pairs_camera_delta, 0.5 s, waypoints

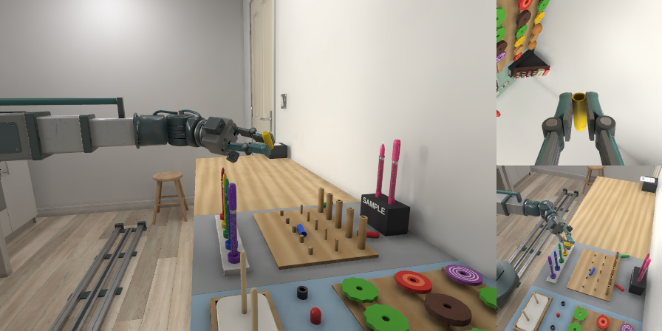R 33 -44 566, 86 19 -48, 40 -83 39, 14. Base. Camera 1141, -2 -97 -22

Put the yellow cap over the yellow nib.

position x=-91 y=+22 z=+90 rotation rx=-41.7 ry=-21.3 rz=-0.8 grip=-14
